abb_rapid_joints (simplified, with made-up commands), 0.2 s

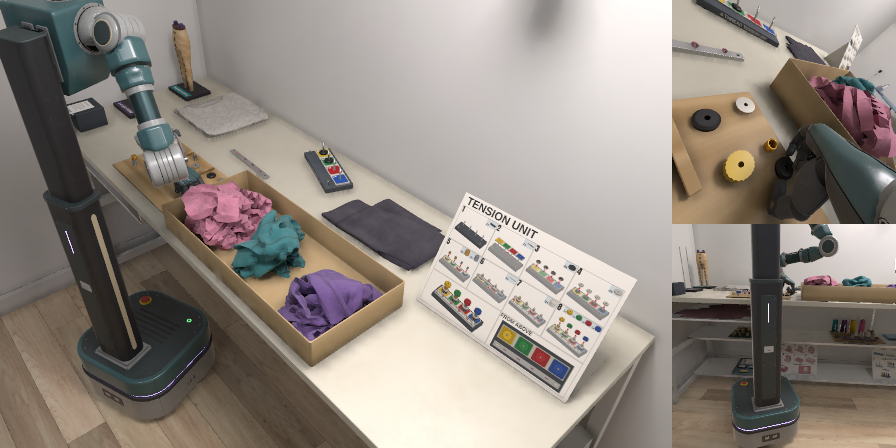R joints -21 33 -47 118 -21 -107 135, 177 -192 804, -1 0 -100, 12 -99 0, 23, tips 17 21 106, 17 73 107, 6 44 74, -10 40 66, -21 39 60. Torso joints 855. Base. Camera -912 -1323 1827, 70 39 -60, 48 -87 0
MoveAbsJ [-21.3,33.0,-46.8,117.6,-20.6,-107.0,135.1], v10, fine, tool0;
g_MoveTo 22.8;
Set_thumb [16.7,20.5,106.1];
Set_index [16.7,73.0,107.2];
Set_middle [6.2,43.7,74.2];
Set_ring [-9.7,40.0,65.7];
Set_little [-21.5,39.1,59.7];
Set_torso [855.2];
Set_base [0.0,0.0,0.0];

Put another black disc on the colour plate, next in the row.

MoveAbsJ [-21.2,32.9,-46.8,117.6,-20.5,-107.1,135.0], v10, fine, tool0;
g_MoveTo 20.3;
Set_thumb [16.6,21.3,106.3];
Set_index [16.6,71.6,107.3];
Set_middle [6.2,43.4,73.9];
Set_ring [-9.8,40.0,65.8];
Set_little [-21.0,39.1,59.0];
Set_base [0.0,-0.1,0.0];
